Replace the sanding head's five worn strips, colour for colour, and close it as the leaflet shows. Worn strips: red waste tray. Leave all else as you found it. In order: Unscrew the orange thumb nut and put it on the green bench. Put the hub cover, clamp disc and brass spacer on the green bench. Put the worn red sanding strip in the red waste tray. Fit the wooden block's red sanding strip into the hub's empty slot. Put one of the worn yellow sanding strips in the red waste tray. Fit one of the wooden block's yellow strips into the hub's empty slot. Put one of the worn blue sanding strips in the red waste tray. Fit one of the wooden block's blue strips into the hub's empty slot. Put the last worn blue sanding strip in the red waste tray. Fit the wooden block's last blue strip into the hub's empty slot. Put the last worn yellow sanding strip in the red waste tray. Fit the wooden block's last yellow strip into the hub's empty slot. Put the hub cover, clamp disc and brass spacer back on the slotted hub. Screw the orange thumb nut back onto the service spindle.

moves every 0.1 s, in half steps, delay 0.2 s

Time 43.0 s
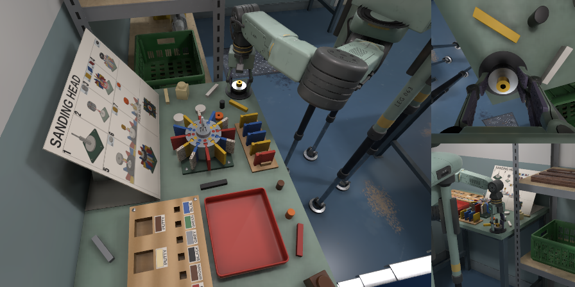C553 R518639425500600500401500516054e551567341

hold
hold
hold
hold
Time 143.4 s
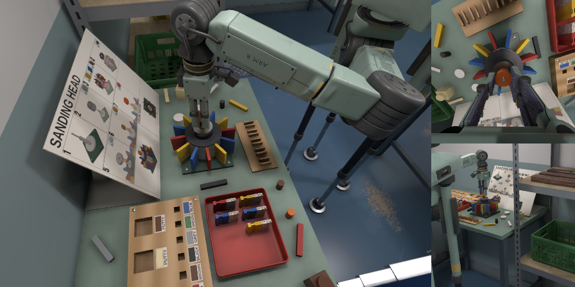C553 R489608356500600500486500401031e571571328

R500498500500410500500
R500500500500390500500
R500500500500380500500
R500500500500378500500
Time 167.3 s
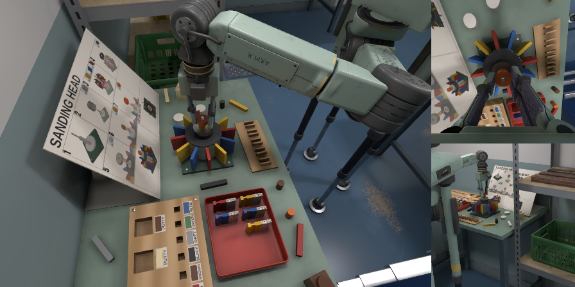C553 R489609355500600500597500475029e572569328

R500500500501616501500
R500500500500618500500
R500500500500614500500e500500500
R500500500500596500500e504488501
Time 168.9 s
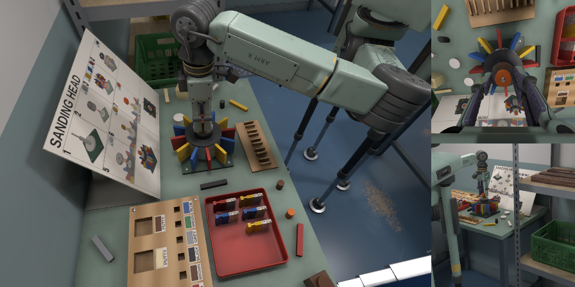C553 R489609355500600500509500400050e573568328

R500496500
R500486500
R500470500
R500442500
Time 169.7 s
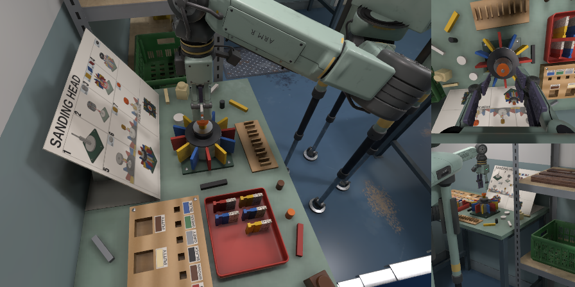C553 R489593355500600500508500400050e571560332

R500462500
R500482500
hold
hold
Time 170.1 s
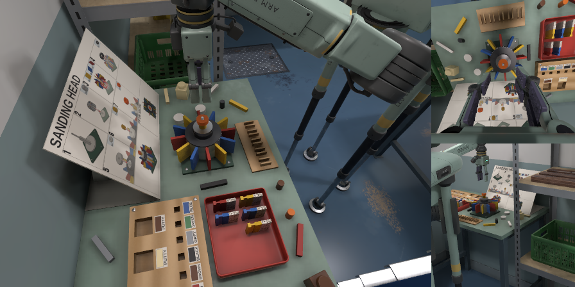C553 R489583356500600500508500400050e570556335

hold
hold
hold
hold
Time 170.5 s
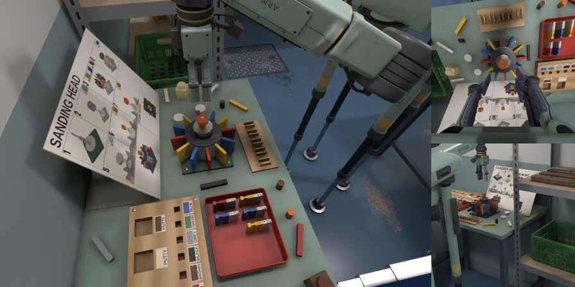C553 R489583356500600500508500400050e570556335

hold
hold
hold
hold
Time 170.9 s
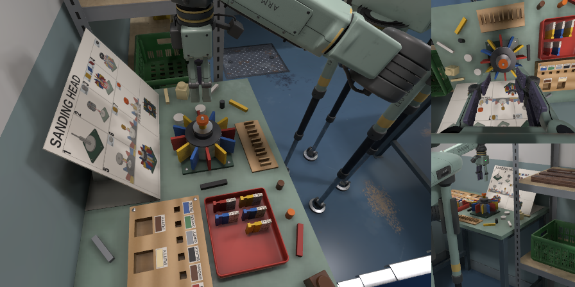C553 R489583356500600500508500400050e570556335

done
